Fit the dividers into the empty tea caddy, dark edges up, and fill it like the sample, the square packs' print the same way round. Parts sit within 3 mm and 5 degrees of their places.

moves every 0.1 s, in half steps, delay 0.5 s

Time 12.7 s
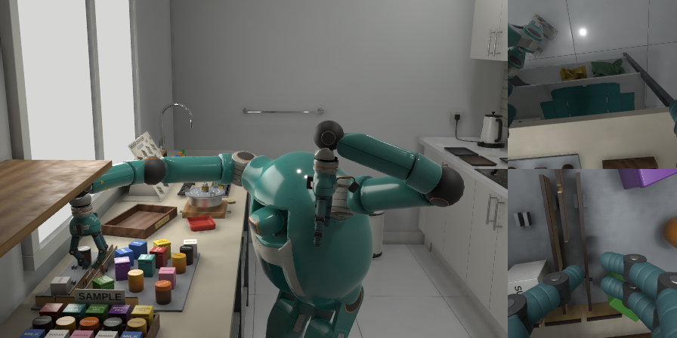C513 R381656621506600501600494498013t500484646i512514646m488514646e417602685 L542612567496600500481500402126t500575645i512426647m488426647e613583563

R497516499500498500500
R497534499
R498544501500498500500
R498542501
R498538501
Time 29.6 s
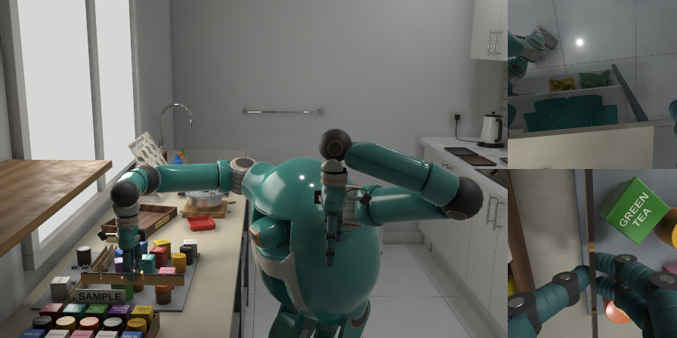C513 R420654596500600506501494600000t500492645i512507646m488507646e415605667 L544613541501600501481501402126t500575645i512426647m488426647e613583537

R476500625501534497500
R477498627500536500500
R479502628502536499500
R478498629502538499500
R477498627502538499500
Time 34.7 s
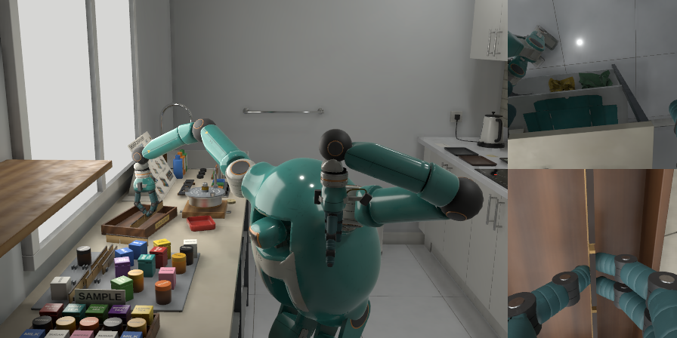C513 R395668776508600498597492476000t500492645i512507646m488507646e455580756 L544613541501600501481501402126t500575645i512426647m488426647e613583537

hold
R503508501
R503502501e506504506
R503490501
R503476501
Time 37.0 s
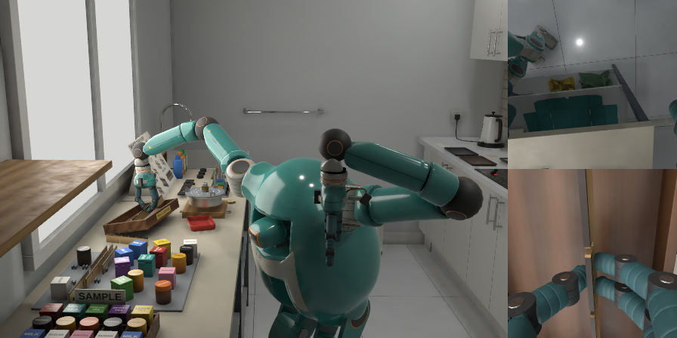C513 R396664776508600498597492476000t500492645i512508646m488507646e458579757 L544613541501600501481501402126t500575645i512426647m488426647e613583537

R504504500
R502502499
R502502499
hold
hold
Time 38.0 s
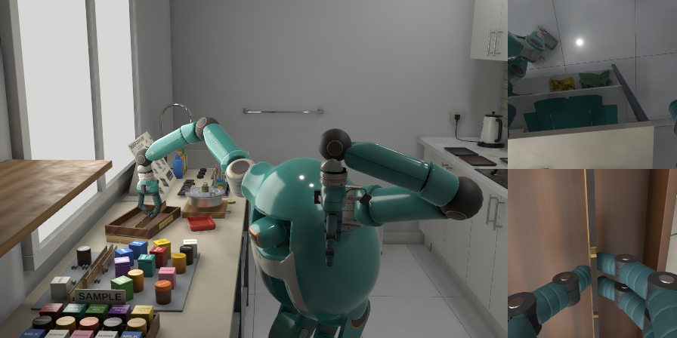C513 R398670776508600498597492476000t500493644i512508647m488508647e458579757 L544613541501600501481501402126t500575645i512426647m488426647e613583537

Rt500497500i500504500m500504500
Rt500494500i500506499m500506499
Rm500505500
Ri500503500m500503500
hold
Rt500499501
R502498503
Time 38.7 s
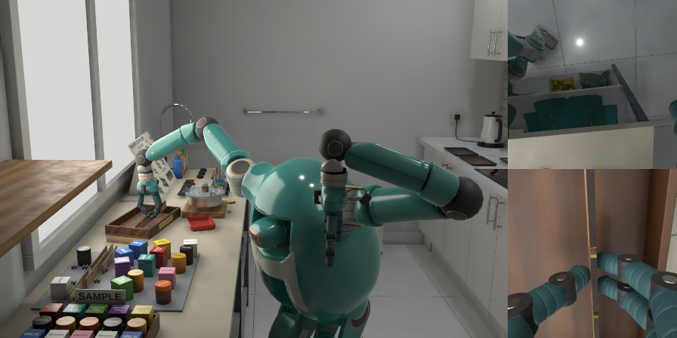C513 R398670776508600498597492476003t500490645i512510647m488510647e458579757 L544613541501600501481501402126t500575645i512426647m488426647e613583537

R505496513
R508494530502500499500
R513494546504500500500
R517492557504500500500
R519490565504502500500e503510505
R518490566504502500500e500512504
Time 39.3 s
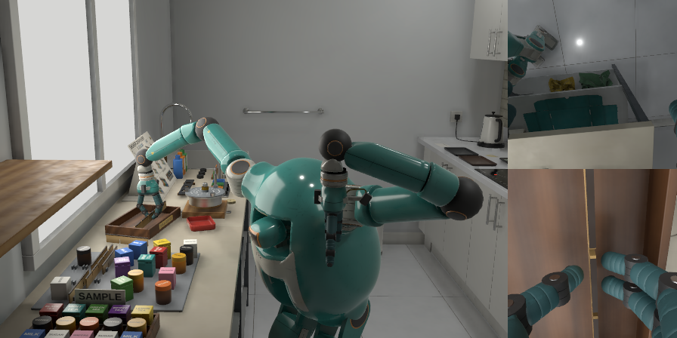C513 R399670776508600498597492476014t500484646i512516647m488515647e458579757 L544613541501600501481501402126t500575645i512426647m488426647e613583537

R517492562506500499500e497510502
R515492549
R508496534504500500500
R505498520
R502498508
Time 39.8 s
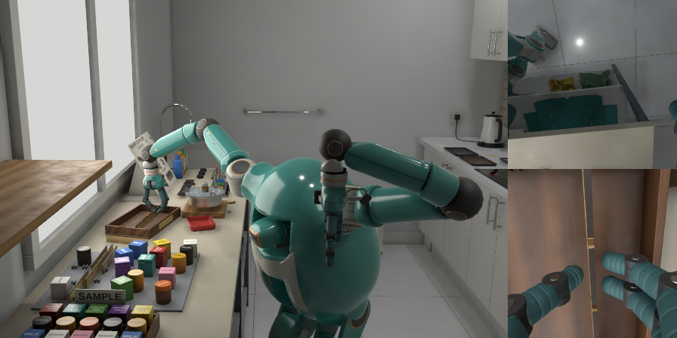C513 R402668788509600501596492475014t500484646i512516647m488515647e459580758 L544613541501600501481501402126t500575645i512426647m488426647e613583537

hold
hold
hold
Rt500506500i500495500m500495500
hold
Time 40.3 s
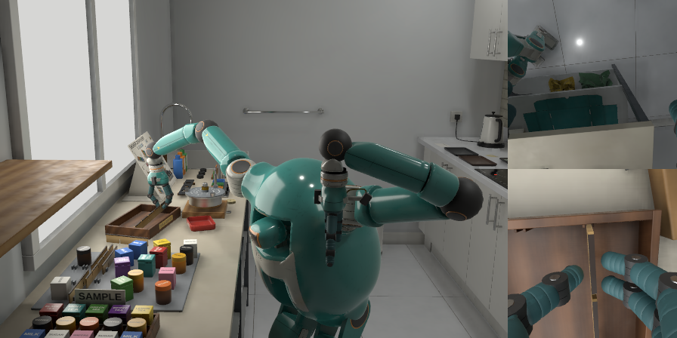C513 R405667800509599505596492475014t500484646i512516647m488515647e458582758 L544613541500600501481501402126t500575645i512426647m488426647e613583537

Rt500506500i500494500m500494500
Rt500506500i500494500m500494500
Rt500506500i500494500m500494500
Rt500501500i500494500m500499500
Rt500511494i500492496m500491496
Rt500521487i500484491m500483491
Rt500529481i500478487m500478487
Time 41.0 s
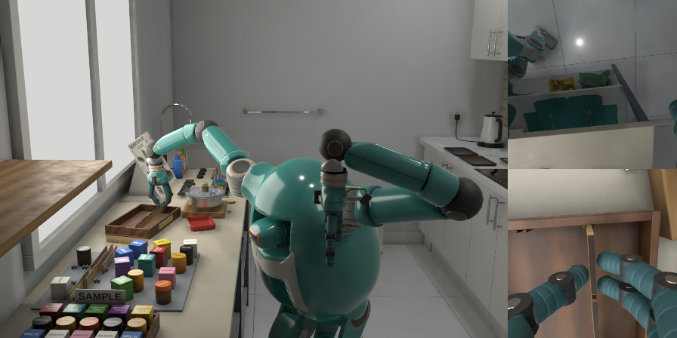C513 R405667800509599505596492475005t500489646i512511647m488511647e458582758 L544613541501600501481501402126t500575645i512426647m488426647e613583537

hold
R501502502498500501500m500478488
R503506501498500504500t500527483
R504512502495500503500
R504516502492500502500
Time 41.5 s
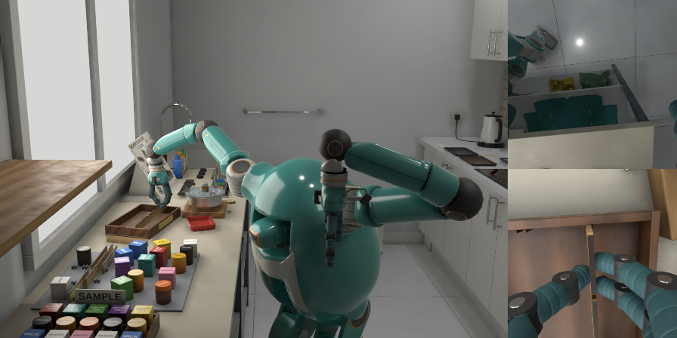C513 R406667800509599505596492475000t500492646i512508647m488508647e458582758 L544613541501600501481501402126t500575645i512426647m488426647e613583537

R502516503492500502500
R501514502495500503500
R501512502497500502500
R503510501
R503508501
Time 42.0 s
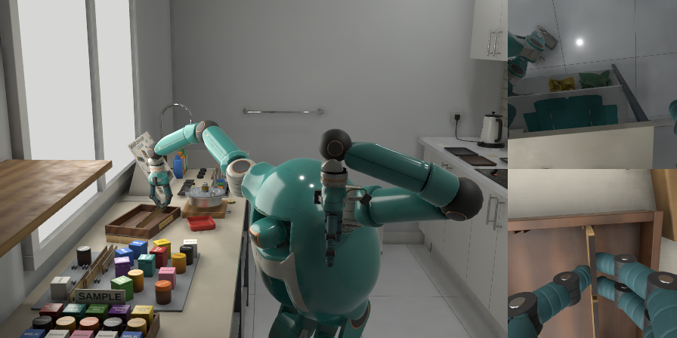C513 R406667800508600504596493475000t500493645i512507646m488507646e458582758 L544613541501600501481501402126t500575645i512426647m488426647e613583537

R503506501
hold
hold
hold
Rt500514493i500488495m500488495
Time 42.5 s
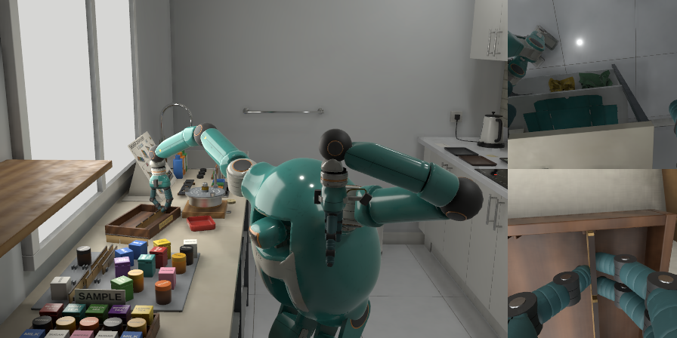C513 R406671801506600498597494475000t500493645i512507646m488507646e456585758 L544613541501600501481501402126t500575645i512426647m488426647e613583537

Rt500499500i500499500m500499500
Rt500499500i500501500m500501500
Rt500498500i500503500m500503500
Rt500498499i500504499m500504499
Rt500495500i500506500m500506500
Rt500495499
Rt500496500
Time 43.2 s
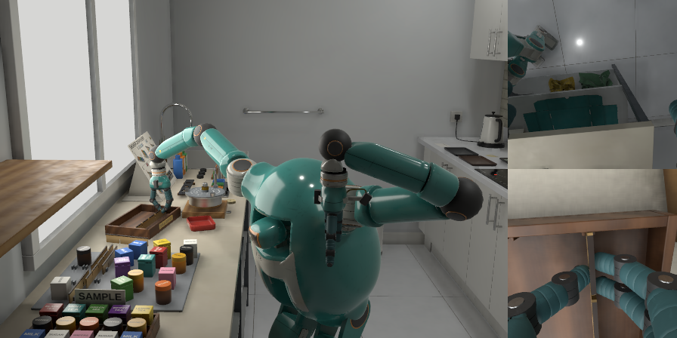C513 R406672801506600498597494475000t500490646i512508647m488508647e456585758 L544613541501600501481501402126t500575645i512426647m488426647e613583537

hold
hold
hold
hold
R500484500t500498500i500502500m500502500
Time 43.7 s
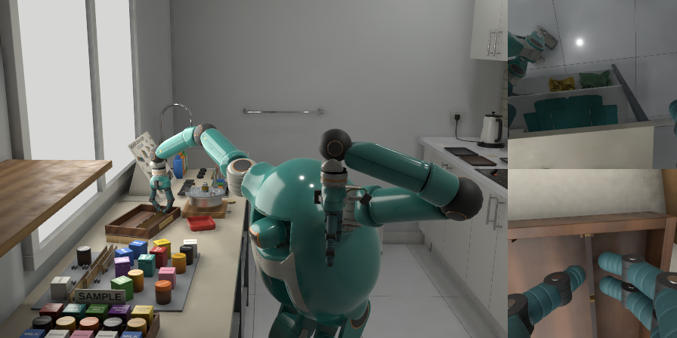C513 R406672801506600498597494475012t500485645i512514647m488514647e456585758 L544613541501600501481501402126t500575645i512426647m488426647e613583537

R500466500
R502440499t500499500
R501422497
R500426488
R496448472499498498500
R487472438499496498500e525476499
R480492403500496500500e527474498
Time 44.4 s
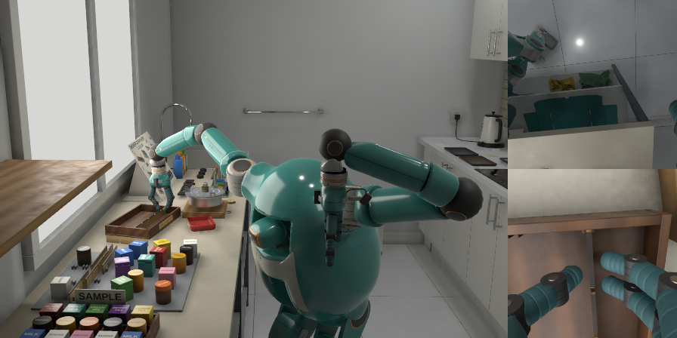C513 R406670801506600498597494475015t500483645i512515647m488515647e457584758 L544613541501600501481501402126t500575645i512426647m488426647e613583537

R477500384500496500500e522474494
R476500375499494498500e508478491
R474500372500494500500e499484491
R475502369500494500500e491490492
R476502371499494498500e481498490
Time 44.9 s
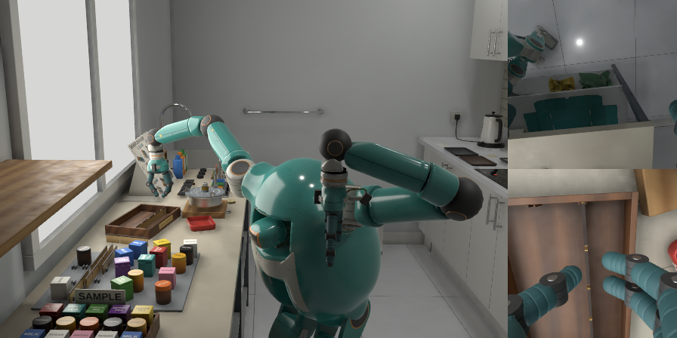C513 R405654797506600498597493476017t500482645i512516647m488516647e463576758 L544613541501600501481501402126t500575645i512426647m488426647e613583537

R476502371499496498500e471504489
R476502371499496498500e463510489
R475500373498494501500e456516488
R474502372498494501500
R474502372499496498500
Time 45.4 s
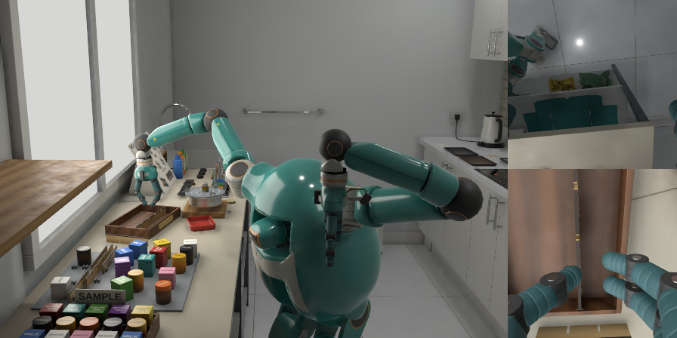C513 R398653761506600499598494481017t500482645i512516647m488516647e466571756 L544613541501600501481501402126t500575645i512426647m488426647e613583536

R475502373499496498500
R475502373500494500500
R475500373498494501500
R474500372498494501500
R475502369500494500500
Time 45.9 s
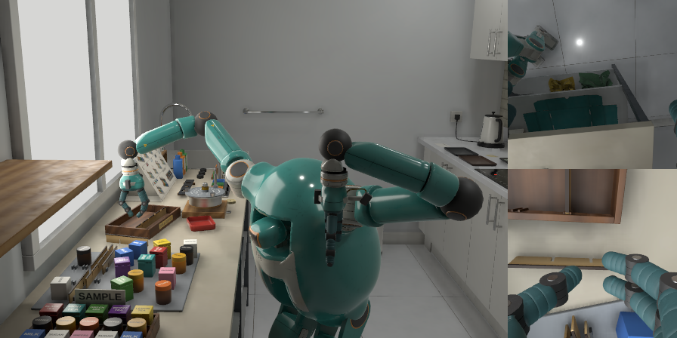C513 R392653726506600499599494486017t500482645i512516647m488516647e455574753 L544613541501600501481501402126t500575645i512426647m488426647e613583537

R476502371499496498500e424552424
R474502372499496498500e432546415
R474500372500494500500
R477504377500494500500
R480506389
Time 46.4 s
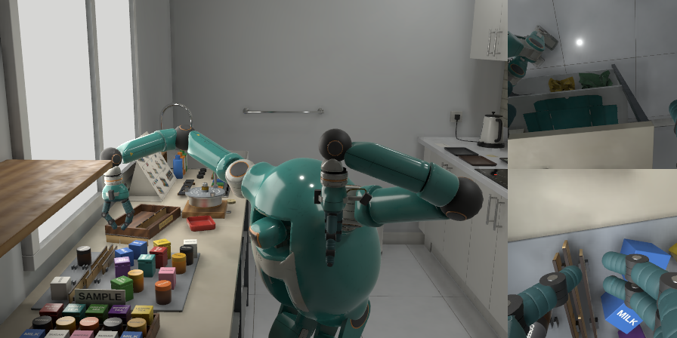C513 R385653691506600499599494491017t500482645i512516647m488516647e435586743 L544613541501600501481501402126t500575645i512426647m488426647e613583537

R486512420498496501500
R492516454
R496512481
hold
R500500500500500500500
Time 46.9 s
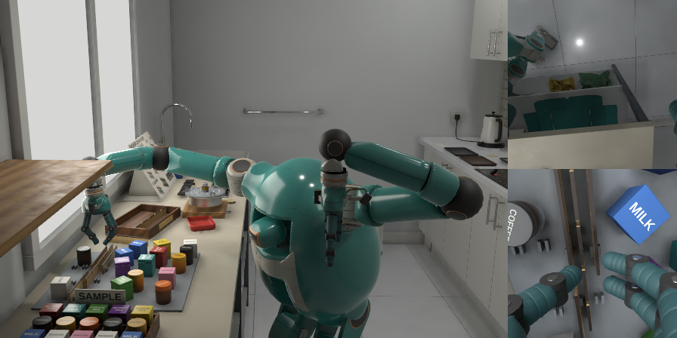C513 R379653660507600500600493496017t500482645i512516647m488516647e417599719 L544613541501600501481501402126t500575645i512426647m488426647e613582537

hold
R500502500
R498514501
R499526503
R501532502500498500500
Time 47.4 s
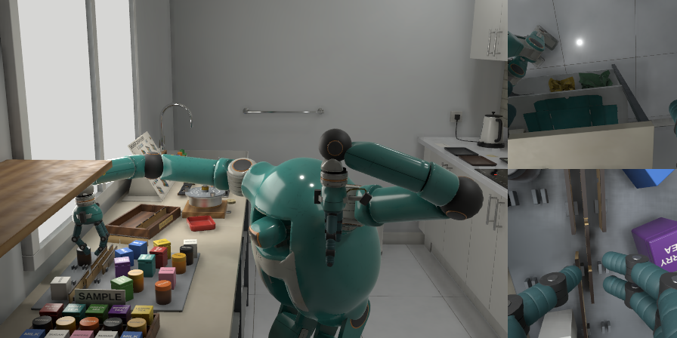C513 R377656645506600500600494498017t500482645i512516647m488516647e413603708 L544613541501600501481501402126t500575645i512426647m488426647e613582537

R501532502
R500526500
R500520500
hold
R500504500
hold
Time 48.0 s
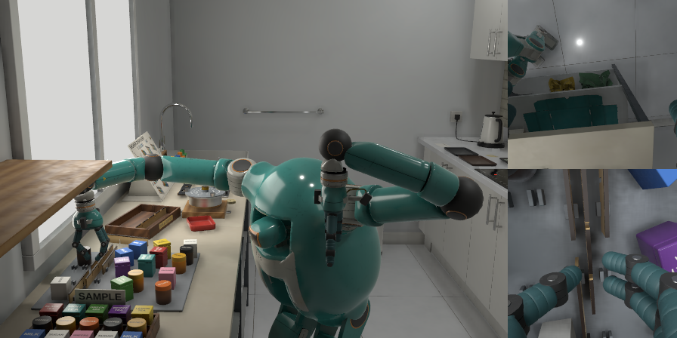C513 R377661645507600500600493499017t500482645i512516647m488516647e413605708 L544613541501600501481501402126t500575645i512426647m488426647e613582537

hold
R500506500
R500512500
R500522500
R500528500
R500524500
R500514500
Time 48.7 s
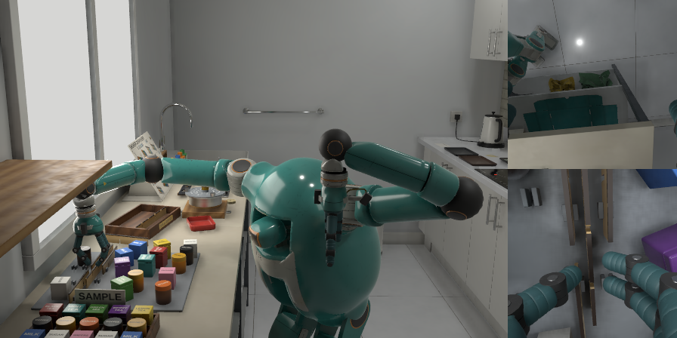C513 R377665645506600500600494499017t500482645i512516647m488516647e413606708 L544613541501600501481501402126t500575645i512426647m488426647e613582537

R500506500
hold
hold
Rt500503500i500495500m500496500
Rt500504500m500495500
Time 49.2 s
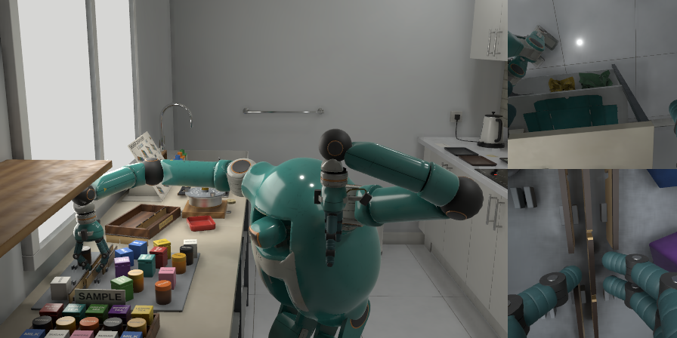C513 R377670645507600500600493499017t500482645i512516647m488516647e413609708 L544613541501600501481501402126t500575645i512426647m488426647e613583537

Rt500504500i500494500m500495500
Rt500504500i500494500m500495500
Rt500504500i500494500m500495500
Rt500504501i500494500m500495500
Rt500504501m500494500
Rt500503498i500496498m500497498
